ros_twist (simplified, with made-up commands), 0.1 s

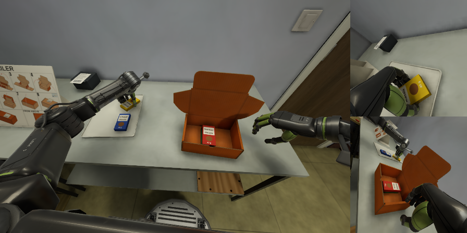R 372 -276 970, 15 18 -97, 63 74 23, 32, tips 15 23 124, 21 71 126, 4 70 125, -12 71 121, -27 73 109. L 632 328 840, 0 0 -100, -52 -85 0, 56, tips 15 -11 124, 21 -82 125, 4 -82 125, -12 -82 122, -27 -78 109. Base. Head 6 49. Camera 100 7 1349, 66 7 -75, 10 -99 0

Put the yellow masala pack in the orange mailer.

right_twist: {linear: {x: 0.000, y: 0.000, z: 0.000}, angular: {x: 0.00, y: 0.00, z: 0.00}}
right_gripper: {position: 0.032}
right_thumb: {thumb_x: 0.000, thumb_y: 0.000, thumb_z: 0.000}
right_index: {index_x: 0.000, index_y: 0.000, index_z: 0.000}
right_middle: {middle_x: 0.000, middle_y: 0.000, middle_z: 0.000}
right_ring: {ring_x: 0.000, ring_y: 0.000, ring_z: 0.000}
right_little: {little_x: 0.000, little_y: 0.000, little_z: 0.000}
left_twist: {linear: {x: 0.000, y: 0.000, z: 0.000}, angular: {x: 0.00, y: 0.00, z: 0.00}}
left_gripper: {position: 0.041}
left_thumb: {thumb_x: 0.000, thumb_y: 0.000, thumb_z: 0.000}
left_index: {index_x: 0.000, index_y: -0.010, index_z: 0.000}
left_middle: {middle_x: 0.005, middle_y: -0.015, middle_z: 0.001}
left_ring: {ring_x: 0.000, ring_y: 0.000, ring_z: 0.000}
left_little: {little_x: 0.000, little_y: -0.019, little_z: 0.000}
cmd_vel: {linear: {x: 0.000, y: 0.000}, angular: {z: 0.00}}
head: {pan: 0.00, tilt: 0.00}
